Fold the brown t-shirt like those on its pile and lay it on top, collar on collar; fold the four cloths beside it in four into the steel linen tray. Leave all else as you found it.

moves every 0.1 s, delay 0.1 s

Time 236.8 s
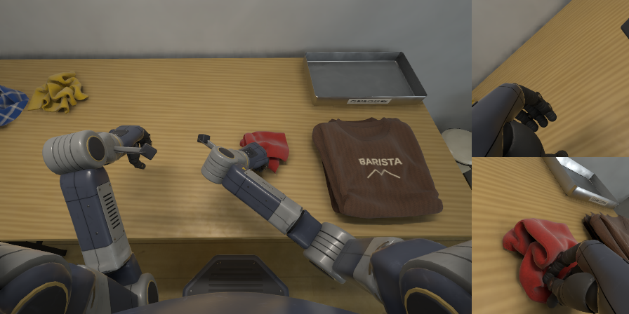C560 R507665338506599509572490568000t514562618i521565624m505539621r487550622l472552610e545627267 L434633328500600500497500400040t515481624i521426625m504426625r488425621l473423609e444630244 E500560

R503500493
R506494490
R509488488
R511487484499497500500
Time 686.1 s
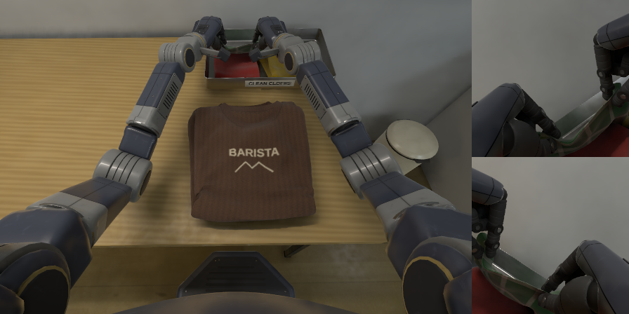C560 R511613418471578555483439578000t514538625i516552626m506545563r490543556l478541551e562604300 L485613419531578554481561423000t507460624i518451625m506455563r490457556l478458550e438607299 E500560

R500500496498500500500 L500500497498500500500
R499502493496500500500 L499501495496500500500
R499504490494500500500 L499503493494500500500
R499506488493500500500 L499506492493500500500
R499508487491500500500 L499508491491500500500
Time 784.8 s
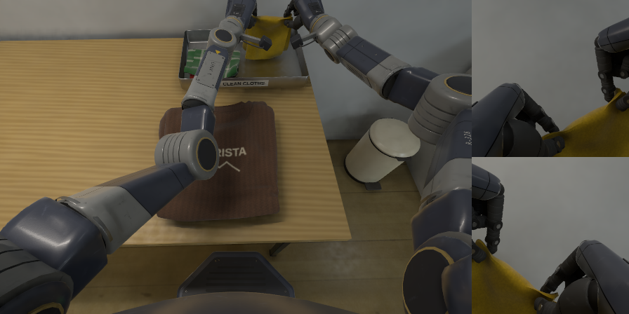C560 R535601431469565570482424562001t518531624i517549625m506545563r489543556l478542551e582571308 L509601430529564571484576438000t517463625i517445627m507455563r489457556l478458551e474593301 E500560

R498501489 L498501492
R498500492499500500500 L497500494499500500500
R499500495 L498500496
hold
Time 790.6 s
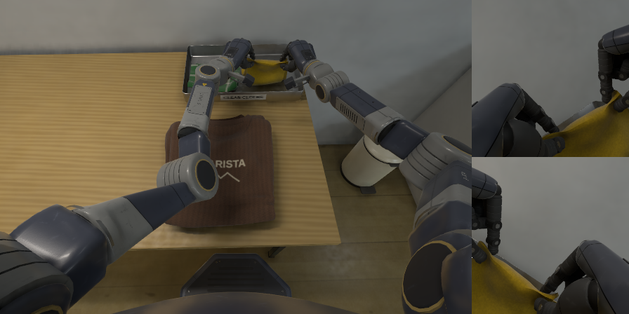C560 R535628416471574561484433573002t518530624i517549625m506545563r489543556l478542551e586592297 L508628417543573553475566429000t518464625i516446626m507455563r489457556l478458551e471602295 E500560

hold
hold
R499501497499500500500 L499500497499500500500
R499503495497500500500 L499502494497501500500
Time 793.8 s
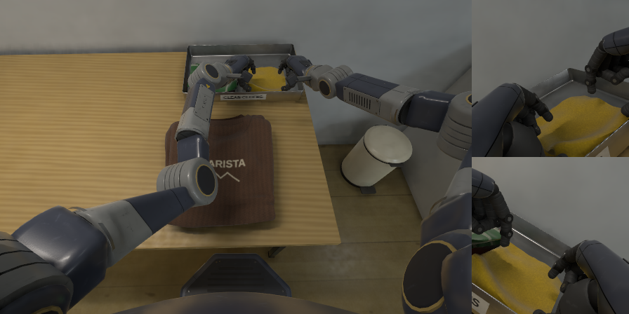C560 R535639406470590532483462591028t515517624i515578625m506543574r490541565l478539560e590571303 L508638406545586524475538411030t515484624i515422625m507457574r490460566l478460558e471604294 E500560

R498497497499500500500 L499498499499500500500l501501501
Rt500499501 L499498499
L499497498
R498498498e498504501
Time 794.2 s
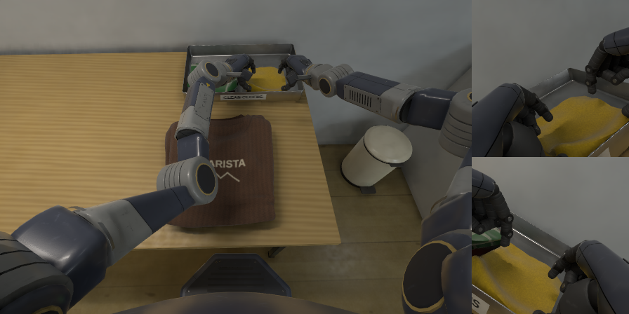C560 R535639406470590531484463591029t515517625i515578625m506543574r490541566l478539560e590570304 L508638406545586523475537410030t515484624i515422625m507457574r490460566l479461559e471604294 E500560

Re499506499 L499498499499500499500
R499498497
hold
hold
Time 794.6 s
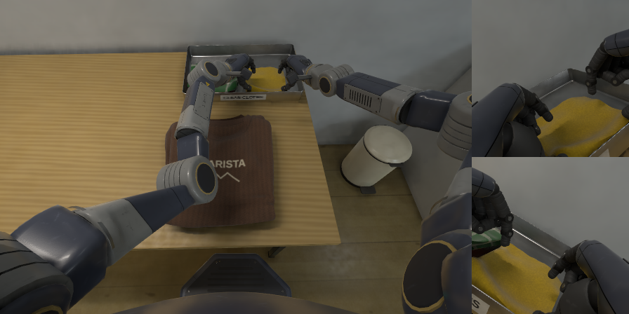C560 R535639406470590531483463591029t515516625i515578625m506543574r490541566l478539560e590571303 L508638406546586522475536410030t515484624i515422625m507457574r490460566l479461559e471603294 E500560

hold
hold
hold
R497499497t500500499
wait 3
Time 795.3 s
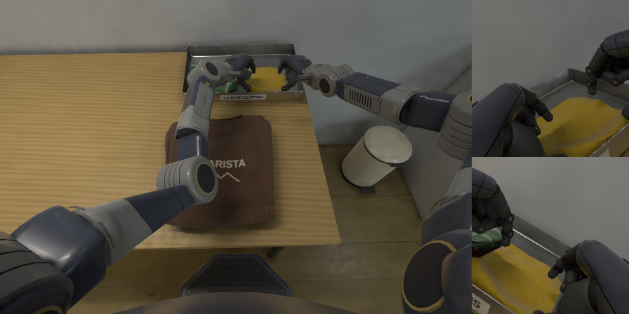C560 R535639405470590531483463591029t515516624i515578625m506543574r490541566l478539560e590571303 L508638406546586522475536410030t515484624i515422625m507457574r490460566l479461559e471604294 E500560

R498494496e501502500 L498495496501502500500
R498490494 L497491493501503499500
R499485492 L496486491501504498500
R500481490 L495482491501506498500
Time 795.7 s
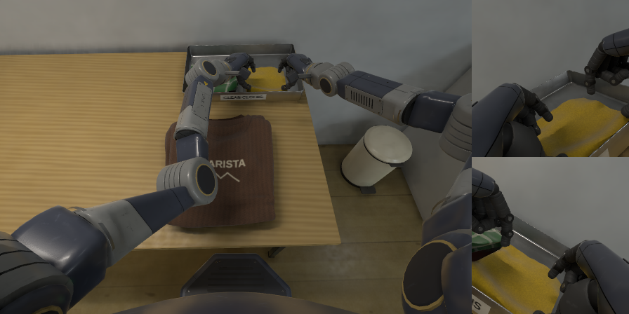C560 R535636404470590531483463591029t515516624i515578625m506543575r490541566l478539560e593572301 L508635404547585521473537411030t515484624i515422625m507457574r490460566l479461559e471605293 E500560

R500477490 L494477491501507498500
R500475490499500499500e509487496 L494474492501507499500e490501504
R500474491497501498500e506480500 L494474493501506499500
R500474491495502497500 L493475493501505499500
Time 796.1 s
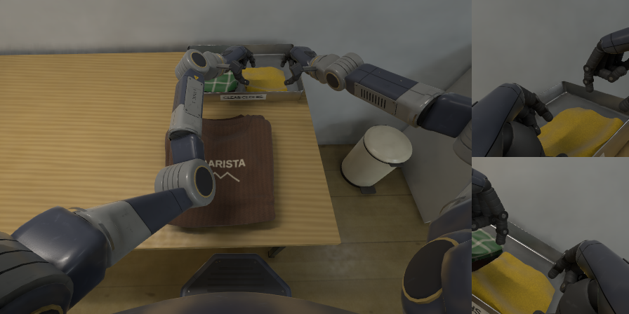C560 R535626401471591530483464592029t515516624i515578625m506543575r490541566l478539560e597568298 L506625401551584518465539415029t515484624i515422625m507457574r490460566l479461559e468605294 E500560

R500473493494503497500 L493473494501505500500
R500472493493502497500 L494474494500505500500
R500474494493502497500 L494476495500505500500
R500478495494502497500e497478505 L494479496501505500500
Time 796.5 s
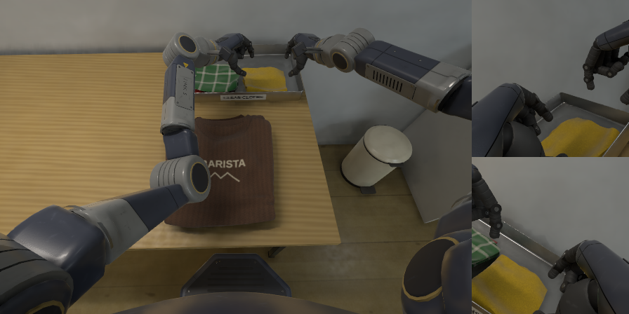C560 R536615398476594523486473595029t515516624i515578625m506543575r490541566l478539560e598558299 L503615398552584515459540418029t515484624i515422625m507457574r490460566l479461559e467603297 E500560

R499482496496501497500 L495483497
R499487497497501498500 L497488498500502500500
R499493497 L498493498
hold
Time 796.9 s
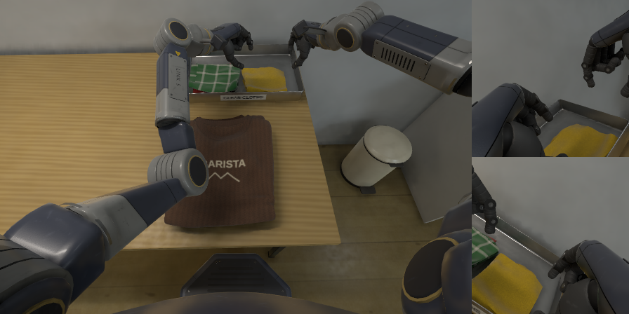C560 R537609397479596517487480597029t515516624i515578625m506543575r490541566l478539560e598553299 L502609398553584513456541420029t515484624i515422625m507457574r490460566l479461559e467601299 E500560

R500499499500500499500
hold
L499499499
R499494499e498495501 L499494499e500493502
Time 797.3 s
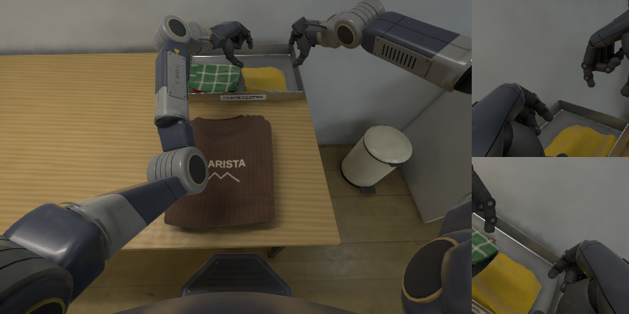C560 R537608397480596517487480597029t515516624i515578625m506543575r490541566l478539560e597552299 L502608398553584513456540420029t515484624i515422625m507457574r490460566l479461559e467601299 E500560

R499486498e498487501 L499486499e500485502
R499478498e499481501 L499478498e500478502
R499476498e499479501 L499476498e500476502
R499477499e498480502 L499477498e499477502
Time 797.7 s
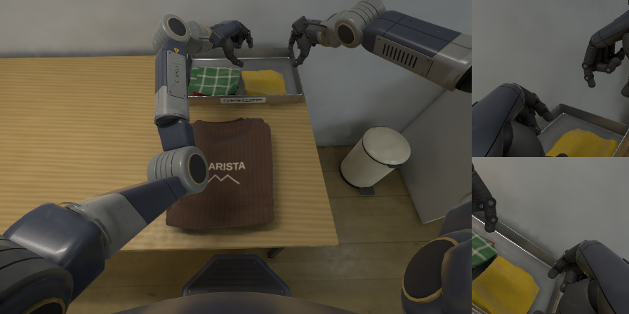C560 R537608397480596517487480597029t515516624i515578625m506543575r490541566l478539560e598551299 L502608398553584513456540420029t515484624i515422625m507457574r490460566l479461559e467600299 E500560

R499483499e498484502 L499483499e499480501
R499492499e498492502 L499492499
hold
hold
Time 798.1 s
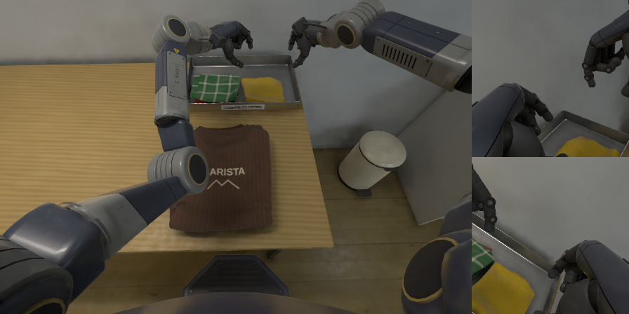C560 R537609397480597517487480597029t515516624i515578625m506543575r490541566l478539560e597552300 L502609398553584513456540420029t515484624i515422625m507457574r490460566l479461559e467602299 E500560

hold
hold
hold
B500502500
B500505500
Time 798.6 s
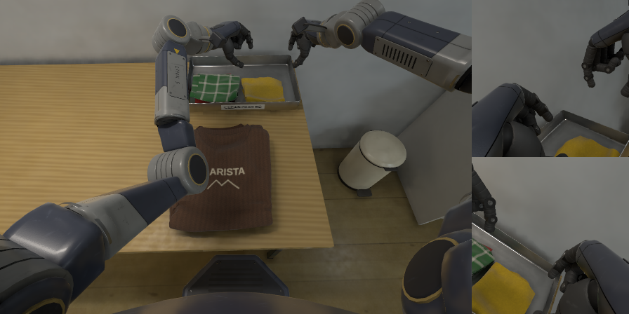C560 R537608397480596517487480597029t515516624i515578625m506543575r490541566l478539560e597552300 L502608398553584513456540420029t515484624i515422625m507457574r490460566l479461559e467601298 E500560

B500510500
B499514500
B499518500
B499522500
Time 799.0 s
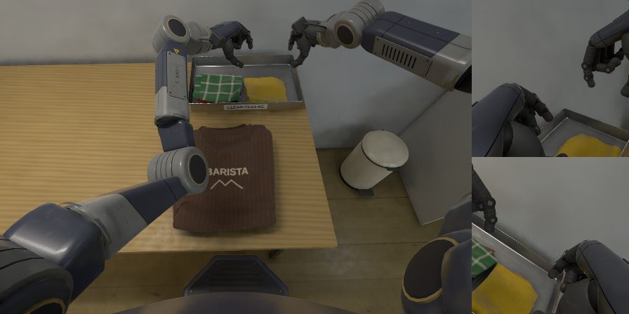C560 R537608397480596517487480597029t515516624i515578625m506543575r490541566l478539560e596552299 L501608397553584513456540420029t515484624i515422625m507457574r490460566l479461559e465601298 E500560

B499527500
B499530500
B499534500
B499538500
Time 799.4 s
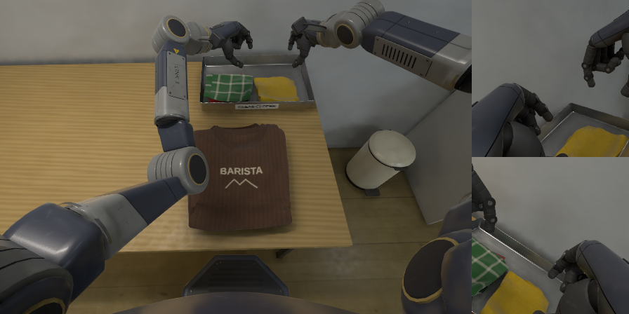C560 R537608397480596517487480597029t515516624i515578625m506543575r490541566l478539560e595552300 L501608398553584513456540420029t515484624i515422625m507457574r490460566l479461559e464601298 E500560

B498542500
B498545500
B498548500
B498551500
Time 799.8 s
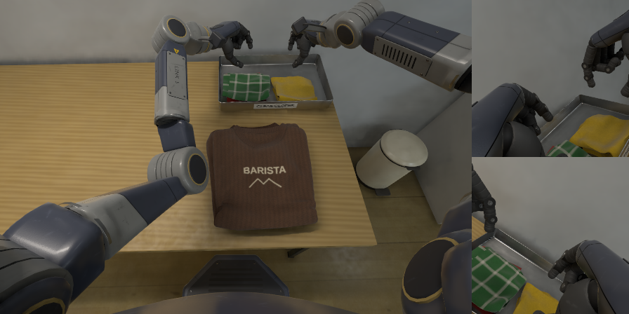C560 R537608397480596517487480597029t515516624i515578625m506543575r490541566l478539560e594552299 L501608398553584513456540420029t515484624i515422625m507457574r490460566l479461559e464601298 E500560

B498554499
B498557499
B498560500
B498563500
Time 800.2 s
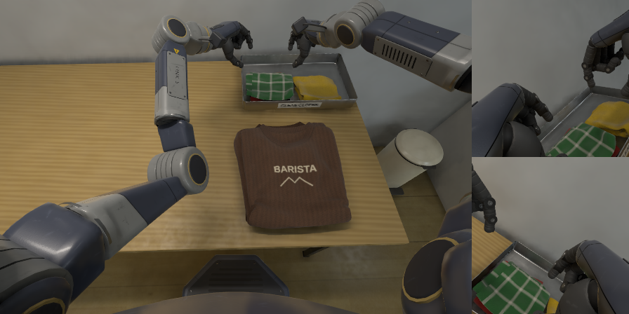C560 R537608397480596517487480597029t515516624i515578625m506543575r490541566l478539560e593552299 L501608398553584513456540420029t515484624i515422625m507457574r490460566l479461559e463601298 E500560

L498499499 B497565500
B497567500
B497568500
B498570500
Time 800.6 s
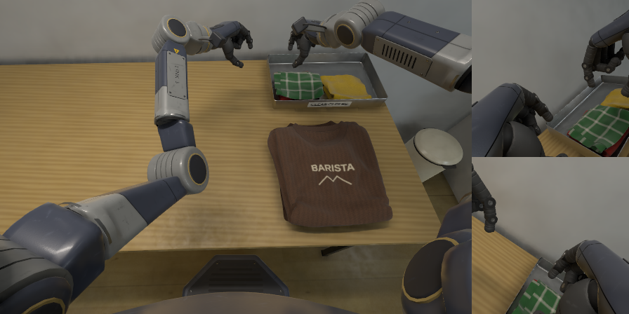C560 R537608397480596517487480597029t515516624i515578625m506543575r490541566l478539560e594552299 L502608398553584513456540420029t515484624i515422625m507457574r490460566l479461559e463601298 E500560

B497572500
B497573500
B497574500
B497575500
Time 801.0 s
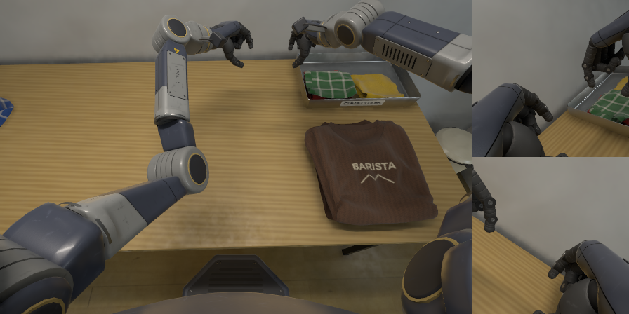C560 R537608397480596517487480597029t515516624i515578625m506543575r490541566l478539560e593552299 L502608398553584513456540420029t515484624i515422625m507457574r490460566l479461559e463601298 E500560

B497575499
B497575499
B497575500
B497575500
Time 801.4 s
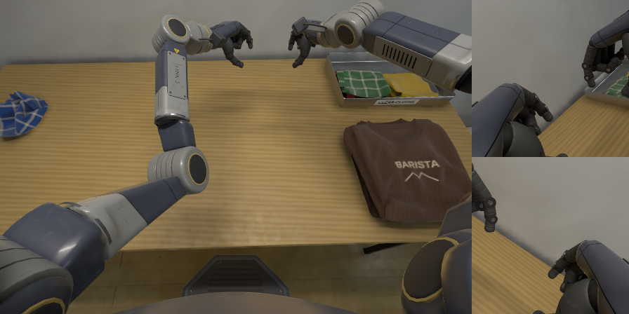C560 R537608397480596517487480597029t515516624i515578625m506543575r490541566l478539560e593552299 L502608398553584513456540420029t515484624i515422625m507457574r490460566l479461559e463601298 E500560

B498575500
B498575500
B497573500
B497572500
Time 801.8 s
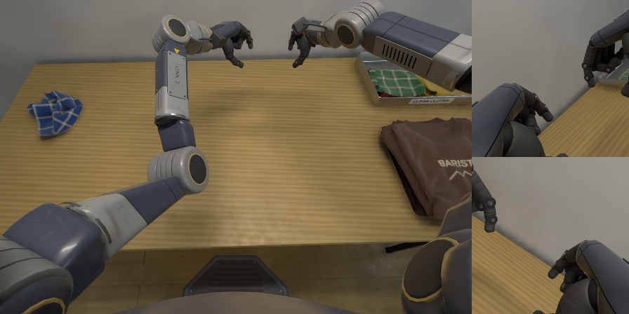C560 R537608397480596517487480597029t515516624i515578625m506543575r490541566l478539560e594552299 L502608398553584513456540420029t515484624i515422625m507457574r490460566l479461559e463601298 E500560

B497571500
B497569500
B497567500
B498565500
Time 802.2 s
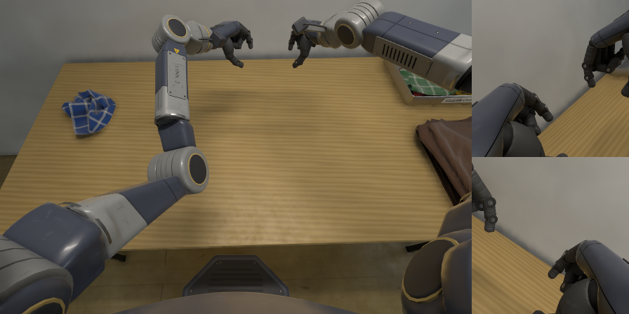C560 R537608397480596517487480597029t515516624i515578625m506543575r490541566l478539560e594552299 L502608398553584513456540420029t515484624i515422625m507457574r490460566l479461559e464601298 E500560

B498563499
B498561499
B498558500
B498555500
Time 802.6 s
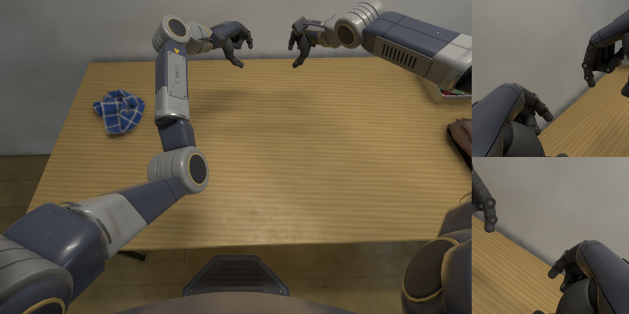C560 R537608397480597517487480597029t515516624i515578625m506543575r490541566l478539560e595552299 L502608398553584513456540420029t515484624i515422625m507457574r490460566l479461559e464601298 E500560

B498552500
B498549500
B498546500
B498543500
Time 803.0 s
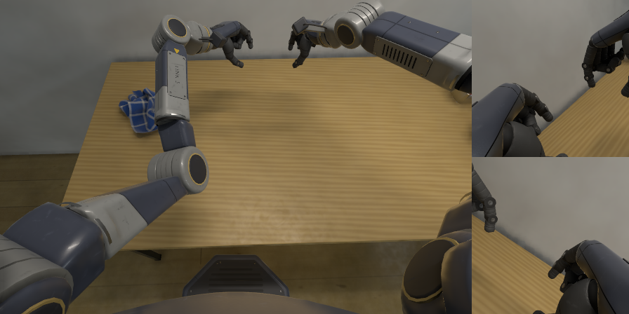C560 R537608397480597517487480597029t515516624i515578625m506543575r490541566l478539560e595552299 L502608398553584513456540420029t515484624i515422625m507457574r490460566l479461559e465601298 E500560

B498539500
B499535500
B499531500
B499527500
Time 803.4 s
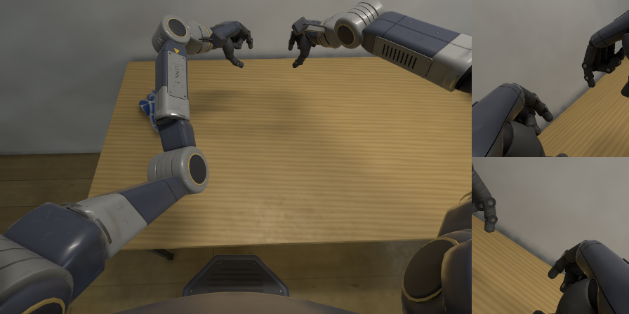C560 R537608397480597517487480597029t515516624i515578625m506543575r490541566l478539560e596552300 L502608398553584513456541420029t515484624i515422625m507457574r490460566l479461559e466601299 E500560

B499523500
B499519500
B499515500
B500511500
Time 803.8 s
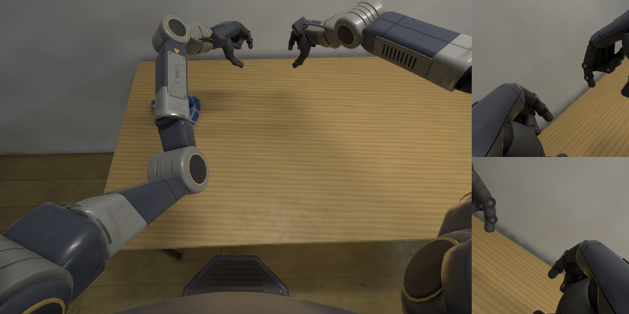C560 R537608397480597517487480597029t515516624i515578625m506543575r490541566l478539560e597552299 L502608398553584513456540420029t515484624i515422625m507457574r490460566l479461559e467601298 E500560

B500507500
hold
hold
hold
